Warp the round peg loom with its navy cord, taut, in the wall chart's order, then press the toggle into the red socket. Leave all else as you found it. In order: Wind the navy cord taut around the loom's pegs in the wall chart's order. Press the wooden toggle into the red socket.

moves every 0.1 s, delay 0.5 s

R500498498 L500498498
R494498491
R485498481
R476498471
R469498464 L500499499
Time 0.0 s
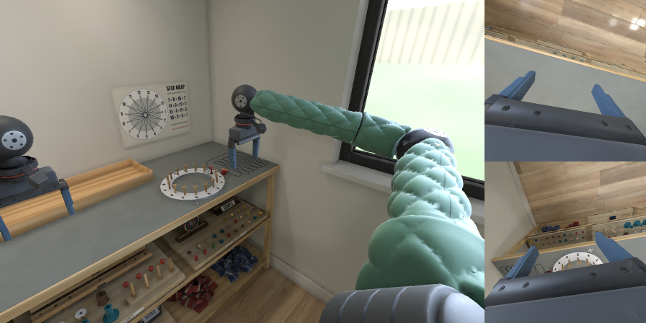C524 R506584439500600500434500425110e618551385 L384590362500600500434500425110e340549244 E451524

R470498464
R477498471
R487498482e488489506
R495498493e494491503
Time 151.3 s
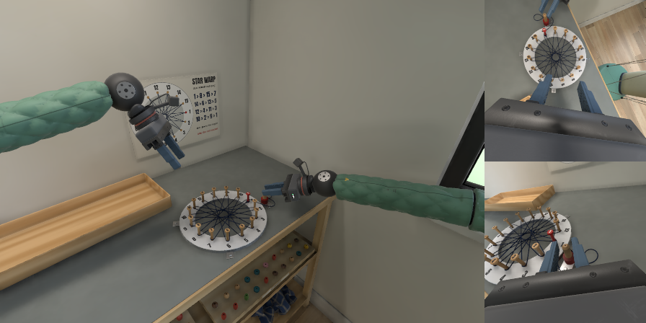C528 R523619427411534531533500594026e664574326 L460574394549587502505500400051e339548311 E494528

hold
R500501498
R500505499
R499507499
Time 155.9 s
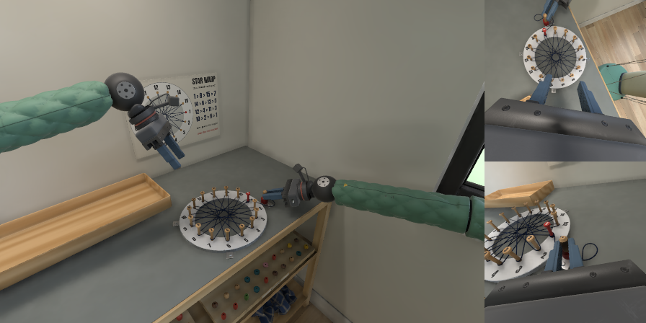C528 R523626427411534531533500594014e663580326 L460574394549587502505500400051e339548311 E494528

R500498499500501500510
R507493496
R514487494500500500520
R517482492e508494492
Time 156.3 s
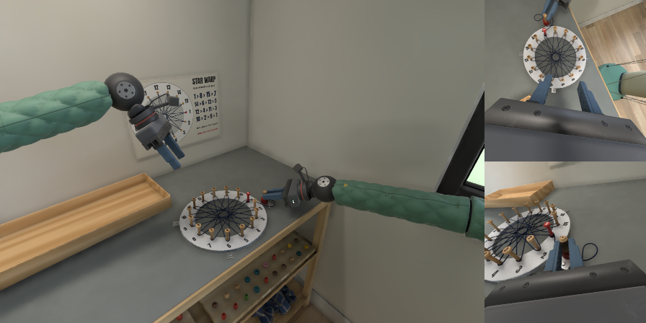C528 R523626427411534531533500594030e663580326 L460574394549587502505500400051e339548311 E494528

R518477492e509488492
R519470492
R520462492
R519462492
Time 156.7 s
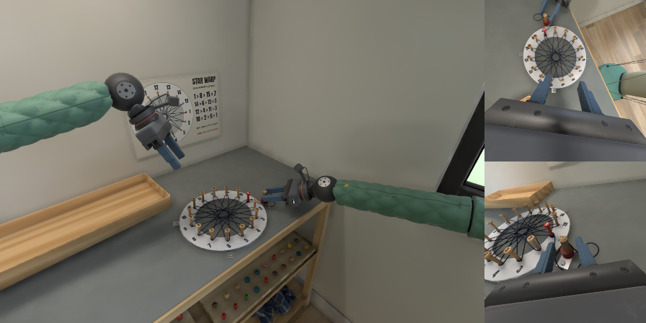C528 R526625427412534532534500594050e666579323 L460574394549587502505500400051e339548311 E494528

R518465493
R513471494
R509479495
R504489497
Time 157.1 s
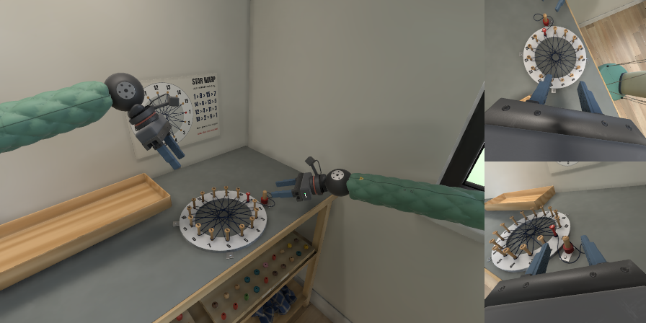C528 R534614424411534531534500594060e672571317 L460574394549587502505500400051e339548311 E494528

R501496498
hold
hold
hold
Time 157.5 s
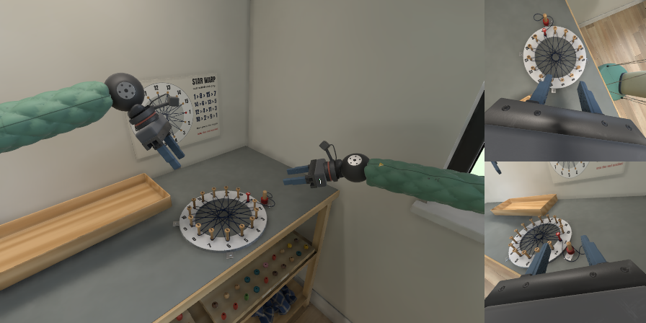C528 R541600421411534531533500594060e676566312 L460574394549587502505500400051e339549311 E494528

hold
hold
hold
hold
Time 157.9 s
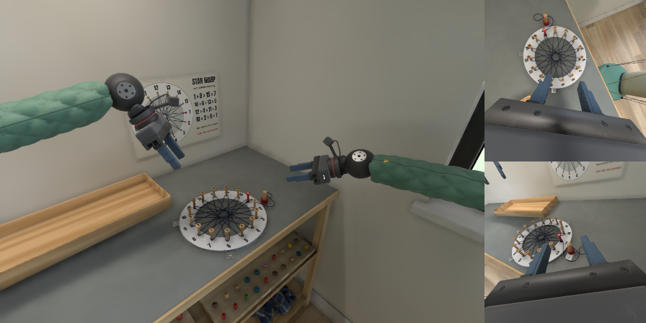C528 R542599421411534531533500594060e677566311 L460574394549587502505500400051e339548311 E494528

hold
hold
hold
hold
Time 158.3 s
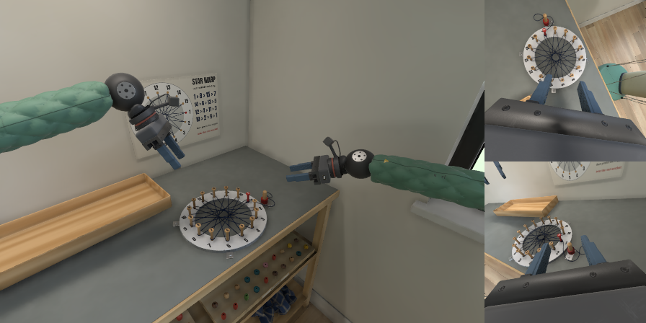C528 R542599421411534531533500594060e677566311 L460574394549587502505500400051e339548311 E494528

hold
hold
hold
hold
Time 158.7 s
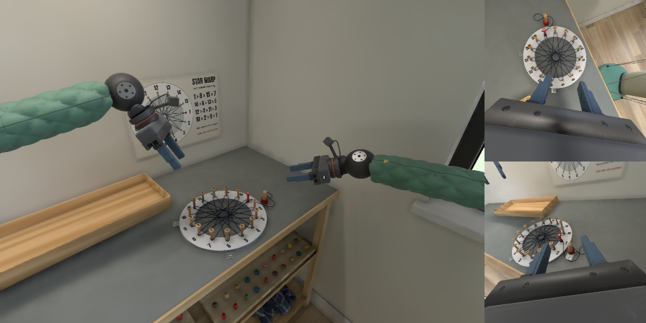C528 R542599421411534531533500594060e677566311 L460574394549587502505500400051e339549311 E494528

done
